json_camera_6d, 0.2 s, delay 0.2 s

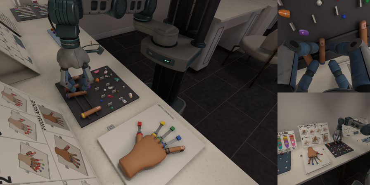R -240 -33 623, -9 78 62, -41 54 -74, 38, tips 0 -28 157, 28 0 157, 0 28 157, -29 0 157. Base. Camera 510, 9 -71 -70
{"arm": {"position": [-0.240, -0.033, 0.623], "rotation": [0.910, 0.315, -0.270, -0.407, 0.541, -0.736], "gripper": 0.038, "thumb": [0.000, -0.028, 0.157], "index": [0.028, 0.000, 0.157], "middle": [0.000, 0.028, 0.157], "ring": [-0.029, 0.000, 0.157]}, "base": [0.000, 0.000, 0.000]}

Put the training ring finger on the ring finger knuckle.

{"arm": {"position": [-0.243, -0.014, 0.645], "rotation": [0.911, 0.299, -0.284, -0.405, 0.516, -0.755], "gripper": 0.038, "thumb": [0.000, -0.028, 0.158], "index": [0.029, 0.000, 0.157], "middle": [0.000, 0.028, 0.158], "ring": [-0.029, 0.000, 0.157]}, "base": [0.000, 0.000, 0.000]}
